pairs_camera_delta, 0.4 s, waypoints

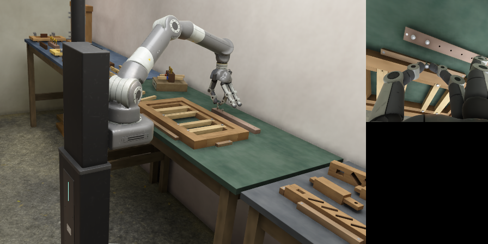R 188 -113 2078, -7 94 33, 77 26 -59, 9, tips 0 -18 176, 30 114 166, 0 15 178, -30 120 161. Base. Camera 1584, 9 -94 -34

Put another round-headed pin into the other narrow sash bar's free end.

position x=-90 y=-3 z=-11 rotation rx=-1.9 ry=+12.5 rz=+4.2 grip=-9 thumb thumb_x=+0 thumb_y=+2 thumb_z=-1 index index_x=+0 index_y=+6 index_z=-6 middle middle_x=+0 middle_y=-3 middle_z=-1 ring ring_x=+0 ring_y=+1 ring_z=+0 | base forward=+0 left=+0 turn_left=+0.0
